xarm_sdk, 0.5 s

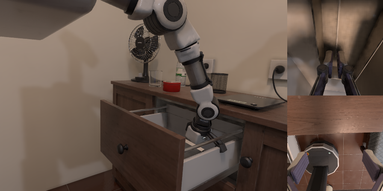R 679 -249 423, 0 0 -100, 0 -100 0, 96. L 620 179 22, 11 31 -95, -99 6 -9, 8. Camera 94 -235 363, 57 80 -18, 82 -57 4
right.set_servo_cartesian([679.4, -248.7, 423.2, 179.9, 0.1, -0.1])
right.set_gripper_position(850)
left.set_servo_cartesian([619.6, 178.6, 21.7, -174.5, 18.1, -91.8])
left.set_gripper_position(71)

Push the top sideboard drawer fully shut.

right.set_servo_cartesian([679.4, -248.6, 423.2, 179.9, 0.2, -0.1])
left.set_servo_cartesian([610.0, 179.5, 81.4, -174.5, 18.1, -91.8])
left.set_gripper_position(80)
